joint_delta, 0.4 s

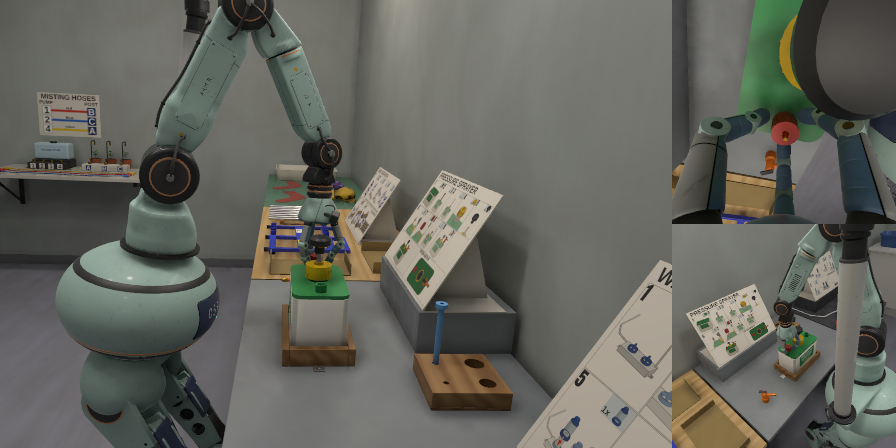R joints -21 11 137 -14 27 -143, 289 101 922, 0 -7 -100, -100 6 -1, 38, tips 0 -27 147, 24 13 147, -24 13 146. Torso joints 279. Base. Camera 364 -1064 1278, -3 97 -22, 100 4 5

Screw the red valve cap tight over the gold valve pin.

R501498503500495500492t500505500i496498500m504498500
